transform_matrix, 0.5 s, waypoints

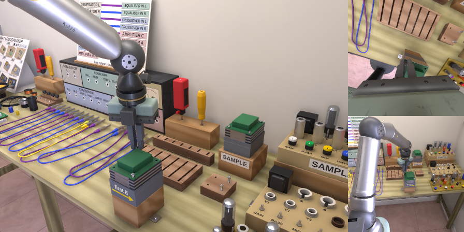R 482 -245 164, 4 2 -100, 42 -91 0, 8. Camera 22 -727 539, 72 56 -41, 61 -79 -3
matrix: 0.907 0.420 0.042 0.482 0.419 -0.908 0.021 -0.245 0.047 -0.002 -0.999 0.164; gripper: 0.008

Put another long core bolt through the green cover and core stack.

matrix: 0.907 0.420 0.042 0.482 0.419 -0.908 0.021 -0.245 0.047 -0.001 -0.999 0.156; gripper: 0.000
